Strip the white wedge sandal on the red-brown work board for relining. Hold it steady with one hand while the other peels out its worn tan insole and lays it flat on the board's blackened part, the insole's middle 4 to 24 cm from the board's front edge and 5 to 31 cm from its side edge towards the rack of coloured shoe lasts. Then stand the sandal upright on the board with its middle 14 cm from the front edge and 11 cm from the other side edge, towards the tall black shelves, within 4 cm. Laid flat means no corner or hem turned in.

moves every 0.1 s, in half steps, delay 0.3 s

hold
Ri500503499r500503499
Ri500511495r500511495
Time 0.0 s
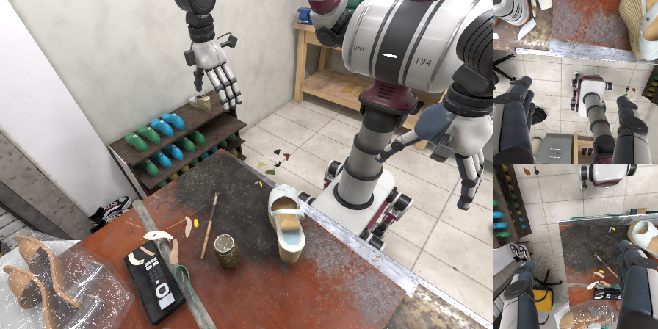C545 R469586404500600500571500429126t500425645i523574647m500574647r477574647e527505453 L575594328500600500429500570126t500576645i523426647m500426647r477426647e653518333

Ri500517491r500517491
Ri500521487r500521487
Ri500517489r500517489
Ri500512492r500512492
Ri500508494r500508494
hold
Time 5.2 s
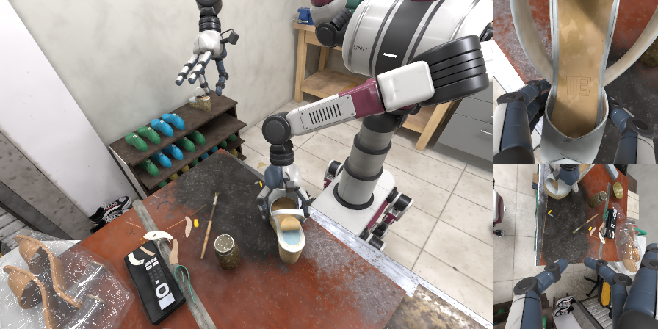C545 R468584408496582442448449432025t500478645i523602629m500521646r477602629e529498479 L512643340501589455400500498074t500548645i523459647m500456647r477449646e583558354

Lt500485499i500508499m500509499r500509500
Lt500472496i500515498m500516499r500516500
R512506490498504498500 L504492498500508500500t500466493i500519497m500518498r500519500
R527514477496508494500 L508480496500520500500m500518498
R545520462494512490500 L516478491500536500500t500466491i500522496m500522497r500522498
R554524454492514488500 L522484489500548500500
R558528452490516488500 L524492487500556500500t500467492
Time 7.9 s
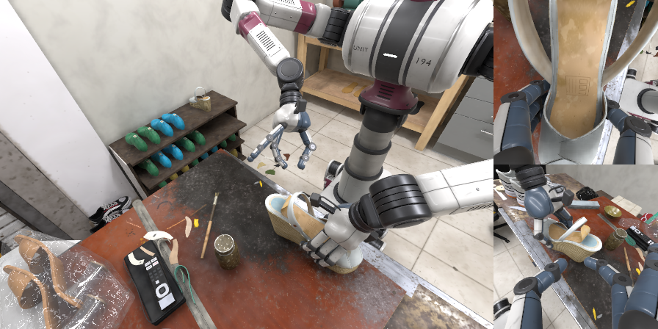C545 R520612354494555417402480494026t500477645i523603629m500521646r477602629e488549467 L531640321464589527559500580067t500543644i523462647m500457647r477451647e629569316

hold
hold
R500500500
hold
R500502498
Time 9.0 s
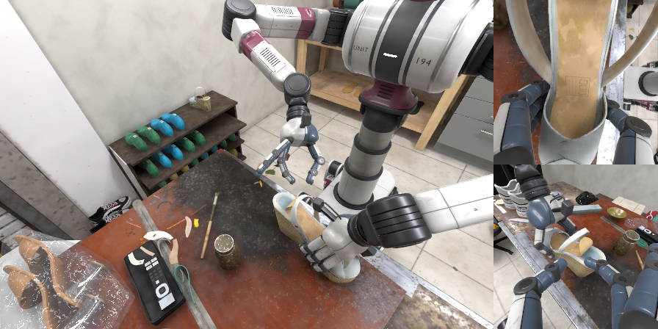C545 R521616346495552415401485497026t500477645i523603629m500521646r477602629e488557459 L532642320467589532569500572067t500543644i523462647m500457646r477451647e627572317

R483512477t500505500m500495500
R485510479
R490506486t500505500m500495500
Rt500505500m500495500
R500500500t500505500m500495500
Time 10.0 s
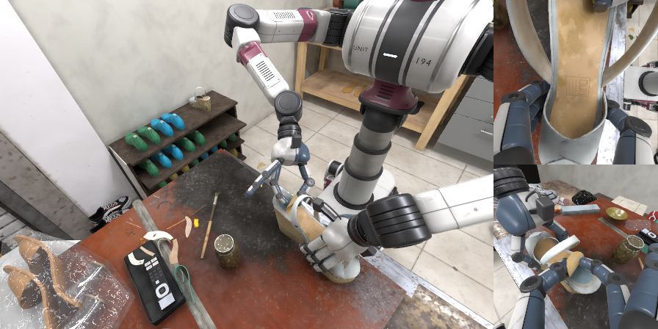C545 R516620336495552415401485497009t500486645i523603629m500512647r477602629e490559453 L532642320467589532569500572067t500543644i523462647m500457646r477451647e627572317

Rt500505500m500494499
Rt500505500m500493499
Rm500494499
Rt500511495i500498502m500481491r500498502
Rt500524487i500494505m500464477r500494505
R498492502t500533477m500452461
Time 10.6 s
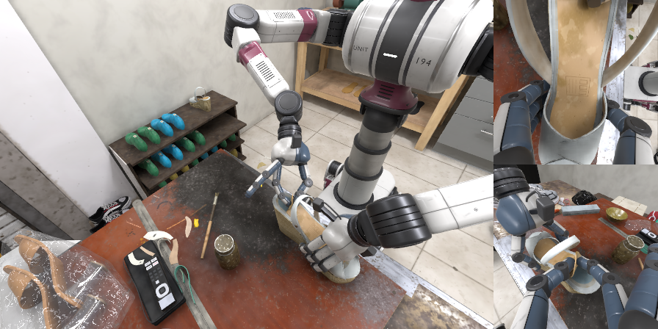C545 R516620336495552415401485497000t500491646i523603629m500508649r477602629e490559453 L532642320467589532569500572067t500543644i523462647m500457646r477451647e627572317

R494482502i500494505r500494505
R492476502i500494505m500453462r500494505
R490476504i500494505r500493505
R490472506i500493505r500493505
R488468506
R486460508t500535477r500494503
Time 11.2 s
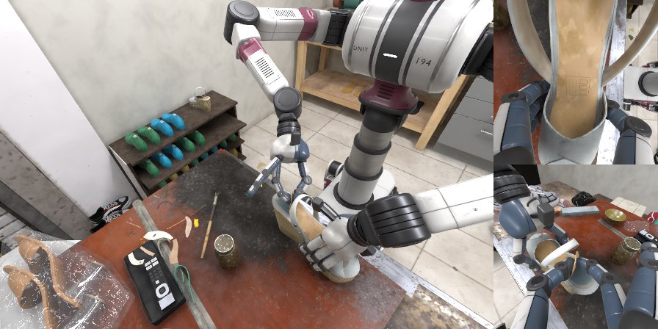C545 R515617337495552415401485497000t500490646i523595636m500506648r477595636e490556454 L531642320467589532569500572067t500543644i523462647m500457646r477451647e627572317

R488458512i500498501
R487456514504504498500i500497502r500496502e509454520
R481456517508508496500r500494503
R477456521514512494500i500497502r500494503
R475460525518516491500i500499500
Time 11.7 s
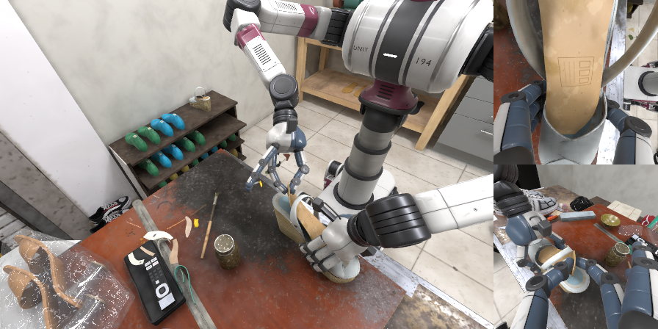C545 R512608339494552415401485497000t500490646i523588641m500506648r477585642e491546458 L532642320467589532569500572067t500542644i523462647m500457646r477451647e627572317

R469460529522522487500i500501499r500496501
R463458531526526487500i500500499r500498501e560410504
R459458535526526487500i500497501
R459460539526526487500i500496502
R453466542525526485500i500494503
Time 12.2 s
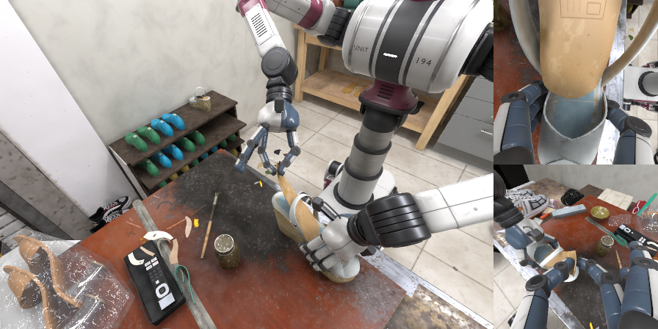C545 R505598345488565425401494510000t500490646i523586642m500506648r477578645e503525460 L531642320467589532569500572067t500543644i523462647m500457646r477451647e627572317

R454472544527524485500
R452476546527524485500i500496502
R448474548525524485500
R444480554526524487500
R436488560526522487500i500499500
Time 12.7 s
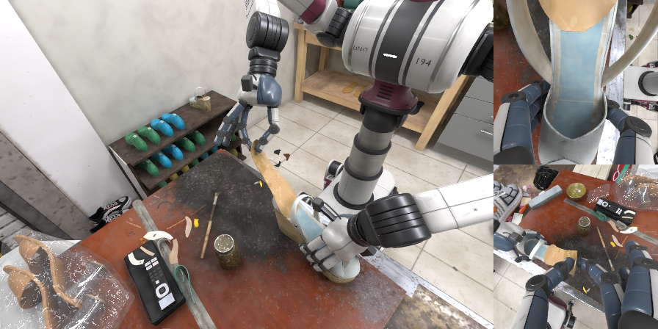C545 R494590356483582445405502532000t500490646i523580644m500506648r477578645e503522465 L532642320467589532569500572067t500543644i523462647m500457646r477451647e627572317

R430498565522520489500
R426510567518518491500
R424516569516514491500e485514525
R424520571514512494500
R425520573512512496500
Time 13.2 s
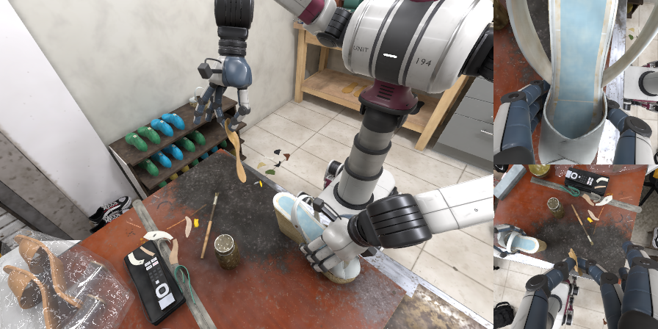C545 R477586372484593466414504551000t500490646i523577645m500505648r477578645e500525470 L532642320467589532569500572067t500542644i523462647m500457646r477451647e627573316

R423522573512512496500
R423520573512512494500
R424522571512512494500
R424520571512510494500
R424520571512510496500
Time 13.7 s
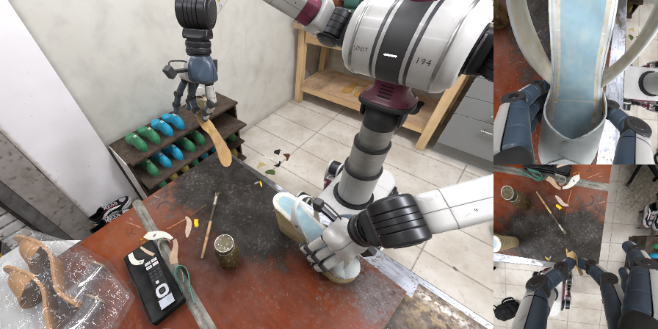C545 R457592391487597478420503560000t500490646i523577645m500505647r477578645e495530477 L532642320467589532569500572067t500542644i523462647m500457646r477451647e627572317

R430518567512510496500
R440516558510510496500
R454512544508508498500
R467510531506506498500
R483504517t500534478
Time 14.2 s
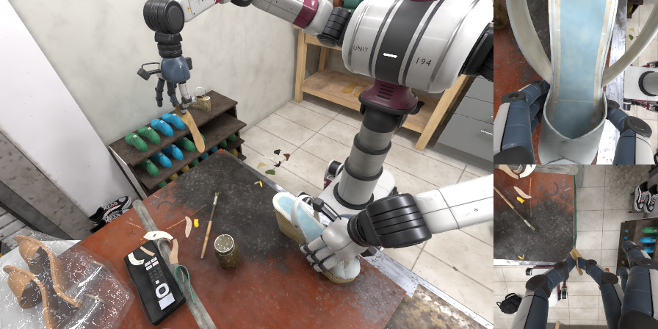C545 R440596409492599488426502567000t500490646i523577645m500505647r477578645e492536479 L532642320467589531569500572067t500542644i523462647m500457646r477451647e627572316

hold
hold
R500500500
hold
hold
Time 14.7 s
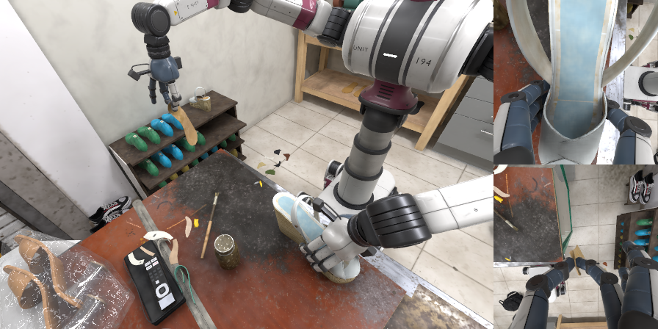C545 R432598416493600493429501571000t500490646i523577645m500505647r477578645e491539478 L532642320467589532569500572067t500542644i523462647m500457646r477451647e627572317

hold
R504524496
R508552492
R515574485e494514498
R523578477
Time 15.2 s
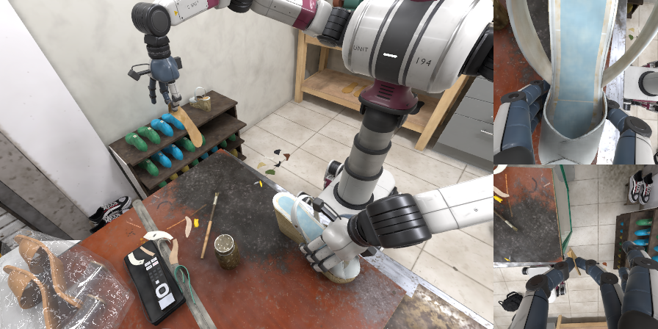C545 R432599416493599493429500571000t500490646i523577645m500505647r477578645e491539478 L532642320467589532569500572067t500542644i523462647m500457646r477451647e627572317

R543560460
R560538442
R572522429
R575516427500500500500
R575516427
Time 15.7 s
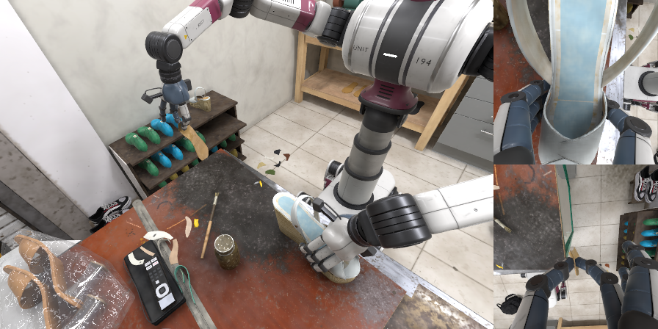C545 R439616409493600493429500570000t500490646i523577645m500506648r477578645e490542475 L532642320467589532569500572067t500542644i523462647m500457646r477451647e627572317

R574520429
R572526431
R570532433e518498441
R568538436
R566542436
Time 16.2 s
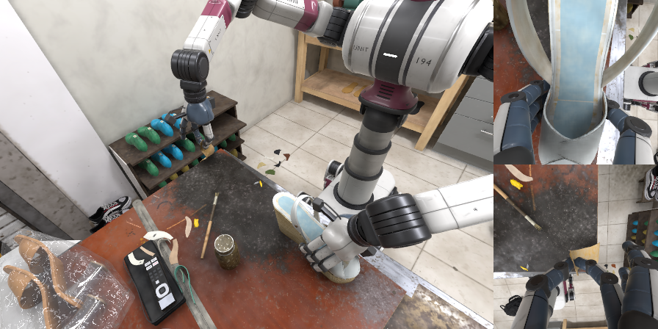C545 R459621390493600493429500571000t500491646i523577645m500505648r477578645e493540462 L532642320467589532569500572067t500542644i523462647m500457646r477451647e627572317

R562544440
R558544444
R550540450
R545538458
R537536467
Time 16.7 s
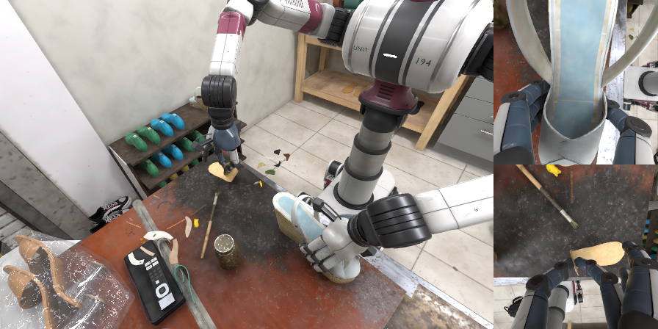C545 R475631374493600493429500571000t500491646i523577645m500505647r477578645e497542449 L532642320467589532569500572067t500542644i523462647m500457646r477451647e627572317

R531534471
R525532475
R519528479t500533479m500456464
R514518488t500520487i500507497m500470478r500506497
R508506494t500494497i500514492m500502495r500514492
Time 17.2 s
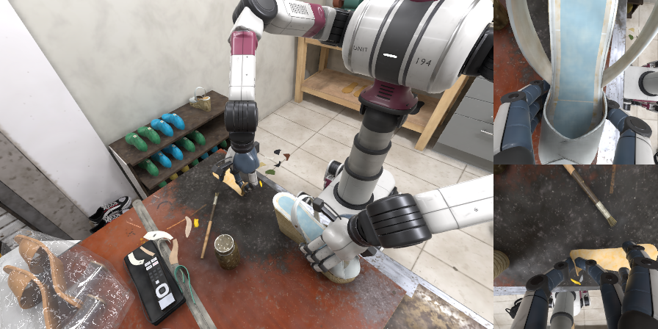C545 R487642363493600493429500571000t500491646i523577645m500505647r477578645e501549436 L532642320467589532569500572067t500542644i523462647m500457646r477451647e627572317

Rt500475499i500521487m500527499r500523485
Rt500471500m500531500
R498500500t500474500i500511492m500529501
Rt500487500i500506495m500513500r500505496
Rt500495500m500503500
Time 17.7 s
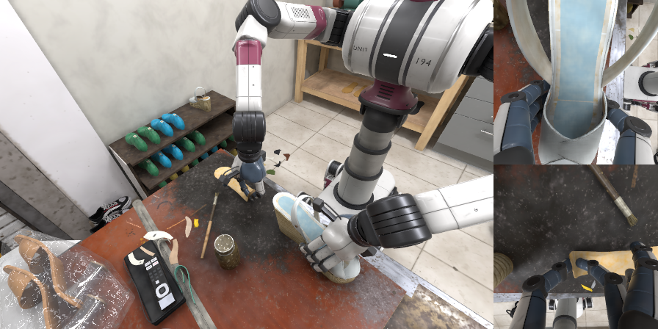C545 R489645360493600493429500571006t500486644i523590639m500510645r477590639e502550434 L532642320467589532569500572067t500542644i523462647m500457646r477451647e627572317

Rt500499500i500503498r500501499
R500496500t500498500m500502500
R502476500 Li500522494r500521498
R502452502t500498500 L500496498500498500500
R504430504e509454516 L504484492500492500500
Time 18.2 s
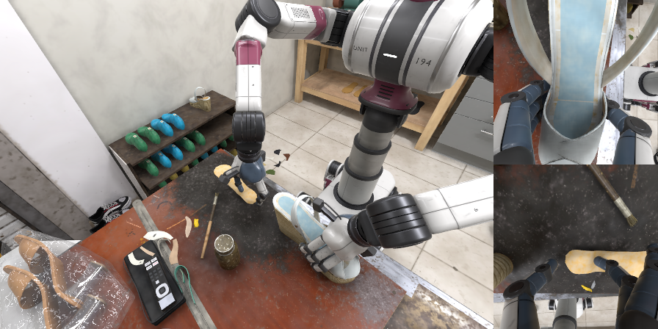C545 R489645360493600493429500571056t500462645i523602630m500536646r477602629e502550434 L532642320467589532569500572067t500542644i523462647m500457646r477451647e627572317

R506418506 L509472484500484500500
R506412514 L517474473500474500500
R511412524 L521486463500468500500
R513416536 L521494461500464500500
R518420545 L521496459500462500500
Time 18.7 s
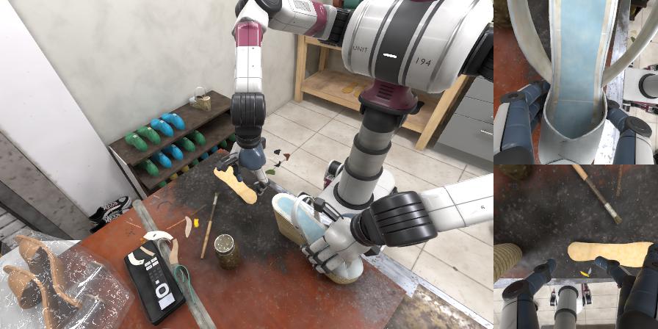C545 R490631361493599493429500571059t500461645i523603629m500538646r477602629e504542438 L532640318465589529565500576067t500543644i523462646m500457646r477451647e629570316

R520424553 L521498461500462500500
R520428553 L521498461500462500500
R516442545 L521498461500462500500
R511458532e509472532 L519498461500462502500
R505480516 L515504463500466502500
